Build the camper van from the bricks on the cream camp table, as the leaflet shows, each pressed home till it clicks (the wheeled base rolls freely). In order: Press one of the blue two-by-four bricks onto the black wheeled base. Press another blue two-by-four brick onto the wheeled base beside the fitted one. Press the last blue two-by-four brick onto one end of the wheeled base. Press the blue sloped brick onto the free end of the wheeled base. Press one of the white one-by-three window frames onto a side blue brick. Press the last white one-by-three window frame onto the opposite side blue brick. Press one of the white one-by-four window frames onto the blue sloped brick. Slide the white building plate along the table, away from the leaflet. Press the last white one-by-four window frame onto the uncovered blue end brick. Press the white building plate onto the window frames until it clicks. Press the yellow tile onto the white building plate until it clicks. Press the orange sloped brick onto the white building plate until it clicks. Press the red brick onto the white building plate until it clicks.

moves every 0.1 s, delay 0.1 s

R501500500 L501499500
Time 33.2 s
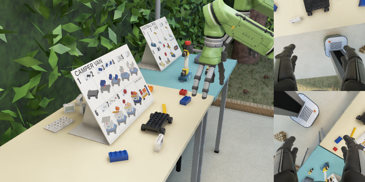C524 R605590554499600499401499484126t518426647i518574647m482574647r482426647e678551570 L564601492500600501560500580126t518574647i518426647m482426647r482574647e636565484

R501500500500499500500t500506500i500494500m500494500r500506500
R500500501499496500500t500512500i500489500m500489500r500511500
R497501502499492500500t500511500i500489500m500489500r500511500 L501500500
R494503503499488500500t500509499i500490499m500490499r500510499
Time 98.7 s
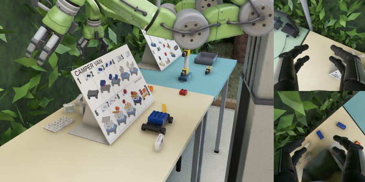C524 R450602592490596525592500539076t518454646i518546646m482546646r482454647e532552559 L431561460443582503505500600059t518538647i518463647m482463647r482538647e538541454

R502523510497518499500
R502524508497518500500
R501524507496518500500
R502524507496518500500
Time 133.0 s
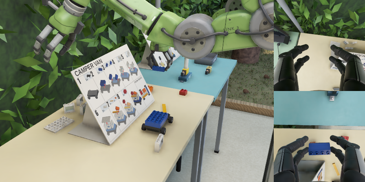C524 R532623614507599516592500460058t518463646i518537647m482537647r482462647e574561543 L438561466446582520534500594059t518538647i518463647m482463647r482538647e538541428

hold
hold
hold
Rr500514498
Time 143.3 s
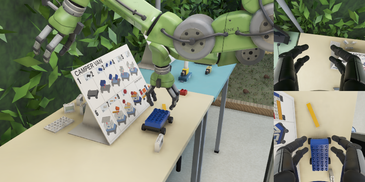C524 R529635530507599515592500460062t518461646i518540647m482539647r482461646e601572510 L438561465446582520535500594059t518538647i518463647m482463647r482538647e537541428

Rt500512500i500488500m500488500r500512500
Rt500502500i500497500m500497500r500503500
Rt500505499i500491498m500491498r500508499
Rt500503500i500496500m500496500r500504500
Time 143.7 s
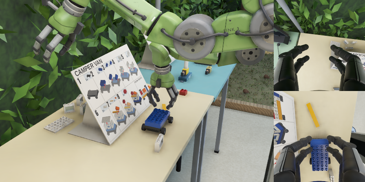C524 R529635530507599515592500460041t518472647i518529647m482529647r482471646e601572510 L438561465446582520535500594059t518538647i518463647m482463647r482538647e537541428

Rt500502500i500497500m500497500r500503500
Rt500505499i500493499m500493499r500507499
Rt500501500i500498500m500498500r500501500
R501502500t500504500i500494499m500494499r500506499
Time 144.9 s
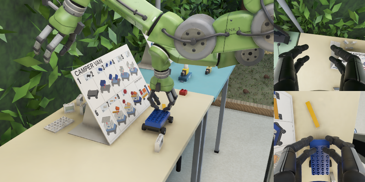C524 R529639530508598517592500460032t518476647i518524647m482515643r482484643e600572510 L438560465446582520535500594059t518538647i518463647m482463647r482538647e537541428

Rm500515506r500485506
R507513502m500517506r500484507
R505508501500500498500m500519507r500482507
R503503500500500499500m500521507r500480507
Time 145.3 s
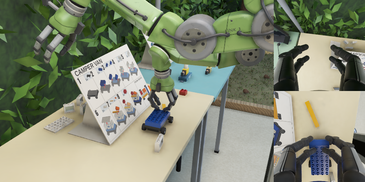C524 R529639530507598516592500460032t518476647i518524647m482515643r482484643e600572510 L438561465446582520535500594059t518538647i518463647m482463647r482538647e537541428

R502498500500500500500m500523507r500478507
R501494500m500523506r500477506
R502493500m500520503r500479504
R502496500m500507500r500498500
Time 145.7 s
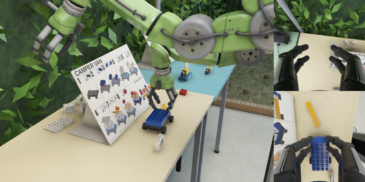C524 R529637530507599515592500460032t518476647i518524647m482534650r482465650e601572510 L438561465446582520535500594059t518538647i518463647m482463647r482538647e537541428

Rm500491497r500511497
Rm500487497r500513497
Rm500489497r500509497
R501498499m500494499
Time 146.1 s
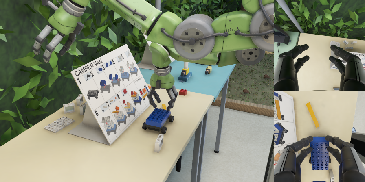C524 R529636530507598516592500460032t518476647i518524647m482528647r482473648e601572510 L438561465446582520535500594059t518538647i518463647m482463647r482538647e537541428

R500494499500499500500
R500488500501497500500
R500478500503494499500
R500470501505491498500
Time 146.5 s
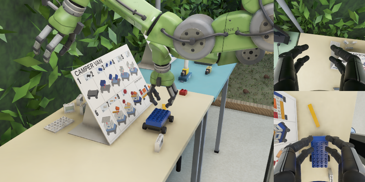C524 R529632530507598517593500463032t518476647i518524647m482524647r482476646e601571510 L438561465446582520535500594059t518538647i518463647m482463647r482538647e537541428

R499462503507488498500
R497457505508486498500
R495456509509486498500
R492457513509485498500
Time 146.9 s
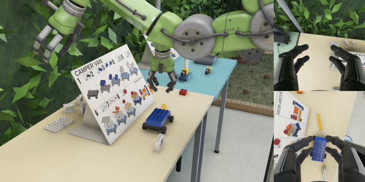C524 R527615532505596529598501481032t518476647i518524647m482524647r482476646e601567510 L438561465446582520535500594059t518538647i518463647m482463647r482538647e537541428

R488461519509485498500
R484466524509486499500
R481474530509486500500
R479481534509485501500
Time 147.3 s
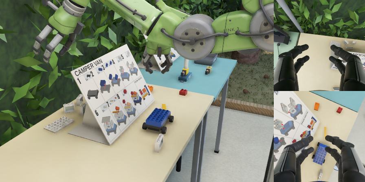C524 R521599542499591541600500503032t518476647i518524647m482524647r482476646e597562510 L438561465446582520535500594059t518538647i518463647m482463647r482538647e537541428

R478485535509485501500
R479488534509486502500
R482491529508488503500
R486493523506490503500
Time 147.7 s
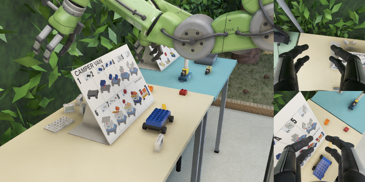C524 R511592557488585551597499525032t518476647i518524647m482524647r482476646e592562511 L438561465446582520535500594059t518538647i518463647m482463647r482538647e537541428

R491495515504493502500
R496497508503496501500
hold
R500499501
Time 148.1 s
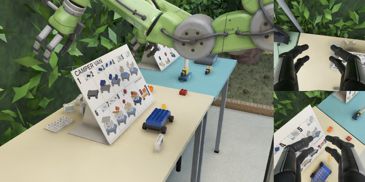C524 R507591563482582554594499533032t518476647i518524647m482524647r482476646e590563512 L438561465446582520535500594059t518538647i518463647m482463647r482538647e537541428

R501500500500500501500
hold
hold
B500500499
B503502492
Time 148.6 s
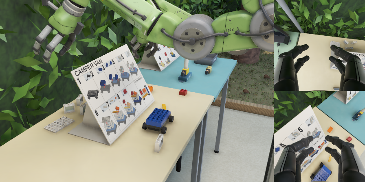C524 R507591564481582554594500533032t518476647i518524647m482524647r482476646e590563512 L438561465446582520535500594059t518538647i518463647m482463647r482538647e537541428

B509504480
B515507465
B521509452
B526511442
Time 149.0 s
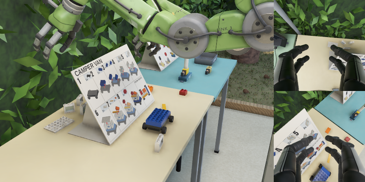C524 R511590568484582555596500528032t518476647i518524647m482524647r482476646e590563512 L436560474447582523540500592059t518538647i518463647m482463647r482538647e532541431

B529512435
B531513429
R501499500 B532513427
B531513430
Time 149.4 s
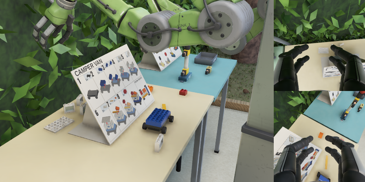C524 R519591584495582557600500509032t518476647i518524647m482524647r482476646e587563513 L427561506453582533557500582059t518538647i518463647m482463647r482538647e515541445

B528512435
B525511442
B520509453
B515506466
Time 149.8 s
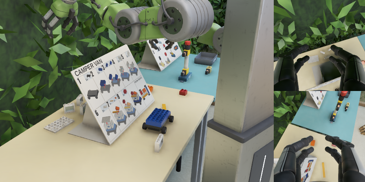C524 R532591598506582557599500489032t518476647i518524647m482524647r482476646e585563515 L427561539461582541572500569059t518538647i518463647m482463647r482538647e501541462

B508503480
hold
hold
R502499498
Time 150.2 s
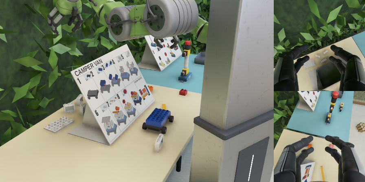C524 R538591602510582556598500482032t518476647i518524647m482524647r482476646e585563515 L428561551464582544577500564059t518538647i518463647m482463647r482538647e497541469

hold
hold
hold
hold
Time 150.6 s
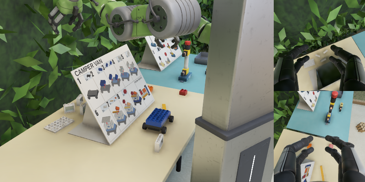C524 R538591601510582556598500482032t518476647i518524647m482524647r482476646e585563515 L429560550463582544577500564059t518538647i518463647m482463647r482538647e497541469

hold
hold
hold
L501504501499498500500t500501500i500498500m500498500r500501500
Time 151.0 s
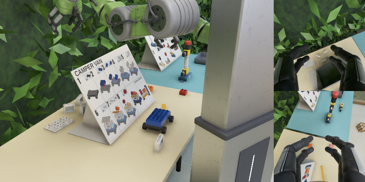C524 R538591601510582556598500482032t518476647i518524647m482524647r482476646e585563515 L429561551463582544577500564059t518538647i518463647m482463647r482538647e497541469

Re499499501 L501512506499496499500e497506507
Re500498500 L502523512498494497500e495513512
L503532516496491496500r500501500
L504539519495488496500
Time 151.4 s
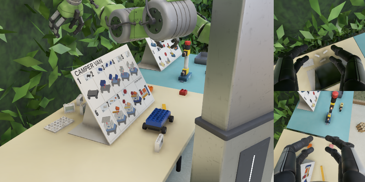C524 R538591601510582556598500482032t518476647i518524647m482524647r482476646e585563515 L429566553463584540573499568062t518539647i518461647m482461647r482538647e496544472

L504544521496487496500
L504547520496487495500
L504548518496487494500
L503549515497487494500
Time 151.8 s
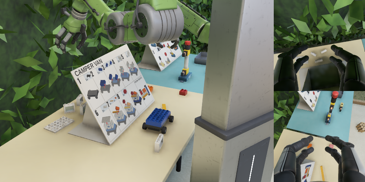C524 R538591601510582556598500482032t518476647i518524647m482524647r482476646e585563515 L430586562463589527559500581062t518539647i518461647m482461647r482539647e493547481

L502550512497487494500
L502551509498487494500
L502550507498487494500
L501551504498487494500
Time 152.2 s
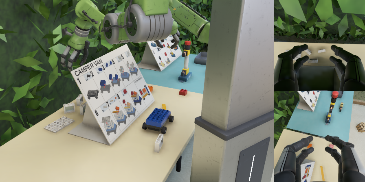C524 R538591601510582556598500482032t518476647i518524647m482524647r482476646e585563515 L431608568468594514541500591062t518539647i518461647m482461647r482539647e489549491

L501549503499488494500
L501542501500489494500
L500534500500491495500
L500524499500495497500
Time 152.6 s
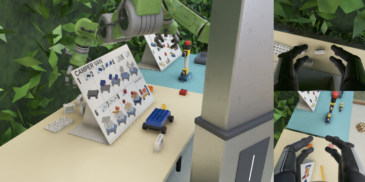C524 R538591601510582556598500482032t518476647i518524647m482524647r482476646e585563515 L432629570475597505524501597062t518539647i518461647m482461647r482539647e484551500

L501514498501498499500
L501506498501499500500
hold
hold
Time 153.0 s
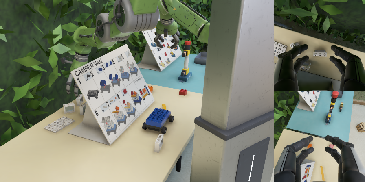C524 R538591601510582556598500482032t518476647i518524647m482524647r482476646e585563515 L432637569478597504518500598062t518539647i518461647m482461647r482539647e482551503

hold
L499504501
L499510503
L500514502
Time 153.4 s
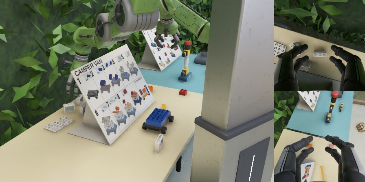C524 R538591601510582556598500482032t518476647i518524647m482524647r482476646e585563515 L431637570478597504519500598062t518539647i518461647m482461647r482539647e481551503

L501515500
L501513499
L501509499
hold
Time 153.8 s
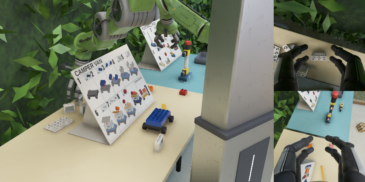C524 R538591602510582556598500482032t518476647i518524647m482524647r482476646e585563515 L431644571478597504518500598062t518539647i518461647m482461647r482539647e480550507

hold
hold
Lt500497500i500503500m500503500r500497500
Lt500491500i500508500m500508500r500492500
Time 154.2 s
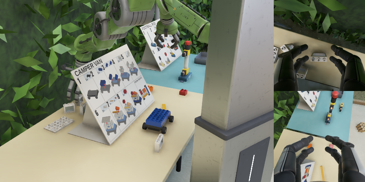C524 R538591601510582556598500482032t518476647i518524647m482524647r482476646e585563515 L431645570478597504518500598062t518539647i518461647m482461647r482539647e480550507

Lt500488500i500512500m500512500r500488500
Lt500496499i500506499m500506499r500494499
Lt500487496i500519495m500519495r500481495
Lt500480493i500529490m500531489r500470489
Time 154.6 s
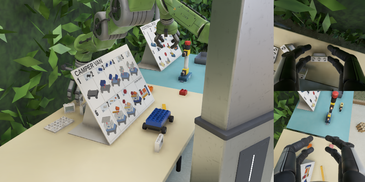C524 R538591601510582556598500482032t518476647i518524647m482524647r482476646e585563515 L431645571478597504518500598042t518529646i518471646m482469647r482530646e480550507

Lt500480493i500528490m500532488r500468488
Lt500508504i500489505m500503501r500497501
Li500479508
Lt500514505m500504501r500496501
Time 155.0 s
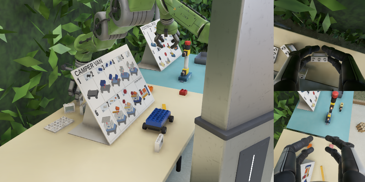C524 R538591601510582556598500482032t518476647i518524647m482524647r482476646e585563515 L431645571478597504518500598015t518518644i518487643m482470647r482530647e480550507

Lr500495500
Lm500506499r500494500
Lm500507498r500493499
Lm500508498
L500495499m500508498r500492498
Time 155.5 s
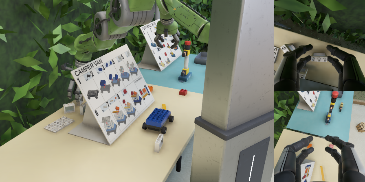C524 R538591601510582556598500482032t518476647i518524647m482524647r482476646e585563515 L431645571478597504519500598037t518527647i518474646m482470648r482530648e480550507

L500488499m500509498
L501478498r500491498
L502468497500501500500m500510498
L504458496r500490497
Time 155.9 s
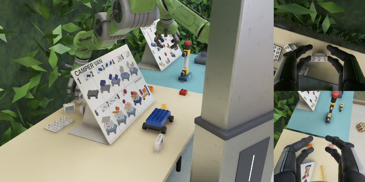C524 R538591602510582556598500482032t518476647i518524647m482524647r482476646e585563515 L431640570477597504519500598037t518527647i518474646m482470647r482530648e481551505

L506450495500501500500m500511497r500489497
L509448494501501500500m500512497
L511447493500501500500r500489497
L513447492500501500500m500513497r500488497
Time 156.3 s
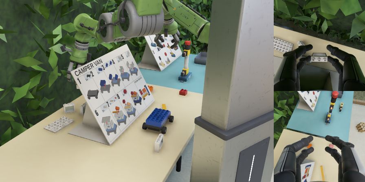C524 R538591601510582556598500482032t518476647i518524647m482524647r482476646e585563515 L434620569477597507521498598037t518527647i518474646m482471647r482529647e485550497

L514448492500501500500r500487497
L517449491500502500500m500514496
L519449490r500486497
L522451489500501500500m500515496
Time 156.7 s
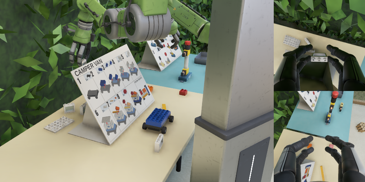C524 R538591601510582556598500482032t518476647i518524647m482524647r482476646e585563515 L439598565476597509523497597037t518527647i518474646m482471647r482529647e490545491

L526453488500501500500r500485496
L532458486500502500500m500515496
L537464485m500516496r500484496
L543475483499501499500r500483496
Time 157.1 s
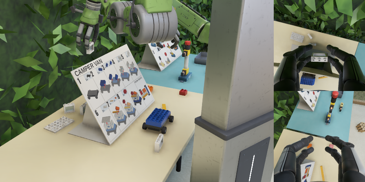C524 R538591601510582556598500482032t518476647i518524647m482524647r482476646e585563515 L450577560476596511526496597037t518527647i518474646m482471647r482529647e495539485

L547487481499502499500m500517496
L548502479
L548514479499501500500r500482495
L545523479499502500500m500518495r500481495
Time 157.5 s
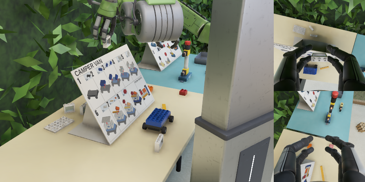C524 R538591601510582556598500482032t518476647i518524647m482524647r482476646e585563515 L470571552476596511528495596037t518527647i518474646m482471647r482529647e503540476

L542528479498502499500
L540532479498502499500m500519495r500480495
L538535479499502499500
L536536479499502499500m500520495r500480494
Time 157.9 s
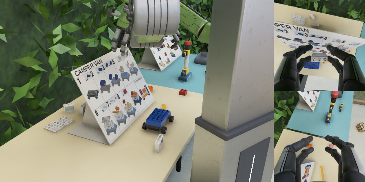C524 R538591601510582556598500482032t518476647i518524647m482524647r482476646e585563515 L488583543476597511530497595037t518527647i518474646m482471647r482529647e508547464

L535536479498502499500r500479494
L534537478498502499500m500521494
L533538477499502499500r500478494
L532537477499502499500
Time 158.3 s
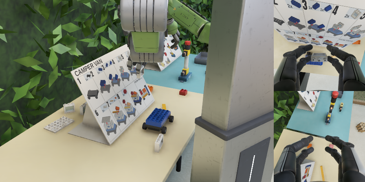C524 R538591601510582556598500482032t518476647i518524647m482524647r482476646e585563515 L504599534477597509533499594037t518527647i518474646m482471647r482529647e509554453

L531537476499503499500m500522494
L530537476499503499500r500477493
L528536476499502499500m500523493
L523532479500502499500r500476493
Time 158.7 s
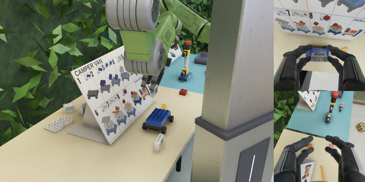C524 R538591601510582556598500482032t518476647i518524647m482524647r482476646e585563515 L517615524478597509537500593037t518527647i518474646m482471647r482529647e506560446

L518528483m500524493
L510520490500501499500
L504513496m500525493r500475492
L502506498
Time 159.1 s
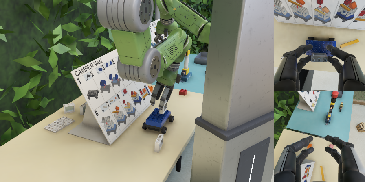C524 R538591601510582556598500482032t518476647i518524647m482524647r482476646e585563515 L525627517478597509538500592037t518527647i518474646m482471647r482529647e503564443

L501501500m500525492
Lm500526492r500474492
hold
L500500499
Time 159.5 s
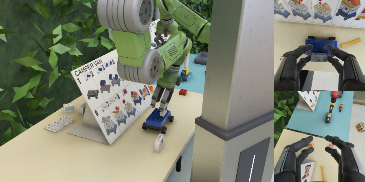C524 R538591601510582556598500482032t518476647i518524647m482524647r482476646e585563515 L525629517479597509539500592037t518527647i518474646m482471647r482529647e503564443

L501502499500501500500m500527491r500473491
L502504500
L502506500m500528491r500472491
L501506499
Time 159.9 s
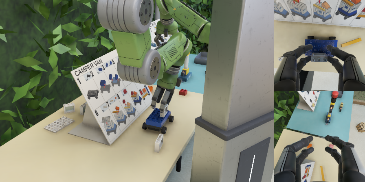C524 R538591601510582556598500482032t518476647i518524647m482524647r482476646e585563515 L526630517479597509539500592037t518527647i518474646m482471647r482529647e503564443

Lm500528490
Lm500529490r500471490
L500500499
hold
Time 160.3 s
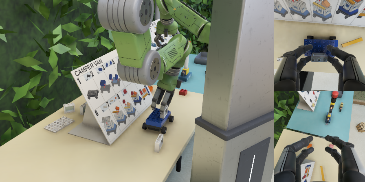C524 R538591601510582556598500482032t518476647i518524647m482524647r482476646e585563515 L526632517479597509539500592037t518527647i518474646m482471647r482529647e503565443

Lm500530490
L500502499500501501500m500530489r500470489
L500503499
L499504498m500531489
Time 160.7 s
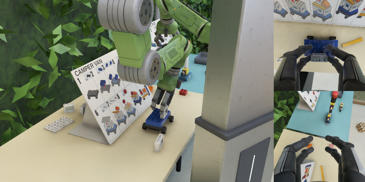C524 R538591601510582556598500482032t518476647i518524647m482524647r482476646e585563515 L526632517478597509540500592037t518527647i518474646m482471647r482529647e503565443

L499506498r500469489
L499506498
L499505498500500501500m500532489
Lm500532488r500468489
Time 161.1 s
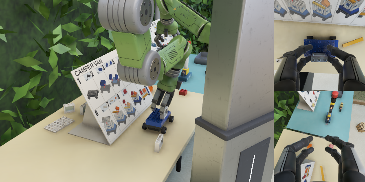C524 R538591601510582556598500482032t518476647i518524647m482524647r482476646e585563515 L526633517479597509540500592037t518527647i518474646m482471647r482529647e503565443

L499505498
Lm500533488
Lr500467488
Lt500503500i500497500m500530489r500470489
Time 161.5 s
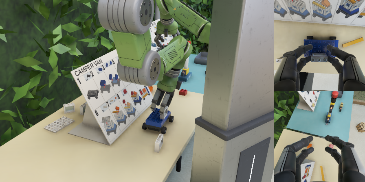C524 R538591601510582556598500482032t518476647i518524647m482524647r482476646e585563515 L526633517478597509540500592037t518527647i518474646m482472646r482529647e503565443

L499503498t500509500i500491500m500524491r500476491
L499502498t500510499i500490500m500521492r500479492
L500500499500500500500t500507500m500520493r500480493
L501499500m500519494r500482494
